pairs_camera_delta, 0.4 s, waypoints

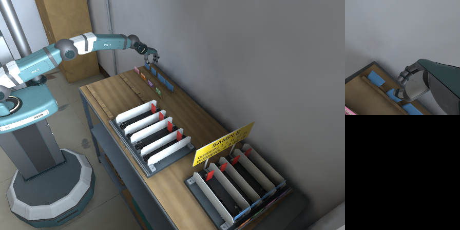R -133 -335 1502, 2 64 77, 80 -47 37, 22, tips 15 28 125, 24 65 126, 7 65 125. Base. Camera 948, 7 -70 -72

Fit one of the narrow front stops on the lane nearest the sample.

position x=+3 y=+6 z=+1 rotation rx=-0.2 ry=+0.2 rz=+0.0 grip=-1 thumb thumb_x=+0 thumb_y=+1 thumb_z=+0 index index_x=+0 index_y=-1 index_z=+0 middle middle_x=+0 middle_y=+0 middle_z=+0 | base forward=+0 left=+0 turn_left=+0.0
